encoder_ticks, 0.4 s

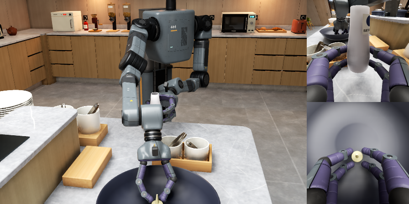R joints 61 38 -22 20 -144 48 -89, 849 -675 46, 49 -29 -83, -50 -87 1, 22, tips 22 -21 176, 22 20 176, -22 19 176, -22 -20 175. L joints 8 -4 -69 94 -20 -27 117, 475 -409 132, 52 -82 -23, -85 -53 0, 50, tips 22 36 175, 22 -33 175, -22 -37 175, -22 38 175. Torso joints 700. Camera 1478 -1106 666, -77 52 -36, 57 82 -2
2740,2479,1798,2272,414,2598,1037,22,22,-21,176,22,20,176,-22,19,176,-22,-20,175,2144,1998,1267,3114,1819,1742,3377,50,22,36,175,22,-33,175,-22,-37,175,-22,38,175,700

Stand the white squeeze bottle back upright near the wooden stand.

2730,2487,1795,2296,417,2610,1047,32,22,-29,176,22,30,176,-22,29,176,-22,-30,176,2144,1998,1267,3114,1818,1742,3377,35,22,9,166,22,1,163,-22,3,160,-21,-5,157,700
